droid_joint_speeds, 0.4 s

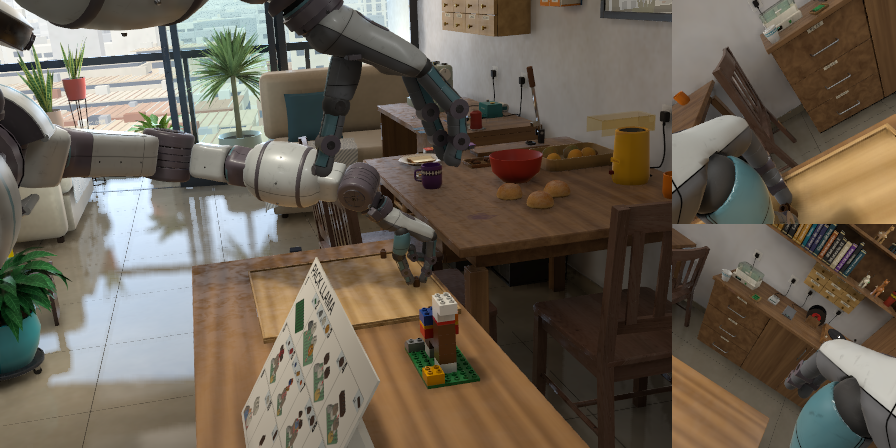R joints 17 123 22 119 102 -58 44, 603 -348 499, 0 0 -100, 100 0 0, 119, tips 21 -14 152, 30 130 154, 6 130 155. L joints 88 55 -80 82 55 -49 41, 858 405 36, 0 -1 -100, -100 -7 0, 1, tips 21 -42 153, 24 -72 155, 9 -54 83. Torso joints 491. Base. Camera 391 -1149 684, 17 94 -30, 98 -21 -7

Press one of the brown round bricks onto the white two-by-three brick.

[0.00, 0.00, 0.00, 0.00, 0.00, 0.00, 0.00, 0.00, 0.000, 0.000, 0.000, 0.000, 0.000, 0.000, 0.000, 0.000, 0.000, 0.11, 0.00, 0.02, 0.23, -0.04, -0.23, 0.15, 1.00, 0.000, 0.000, 0.000, 0.000, 0.000, 0.000, 0.000, -0.003, -0.005, 0.000, 0.000, 0.000, 0.000]
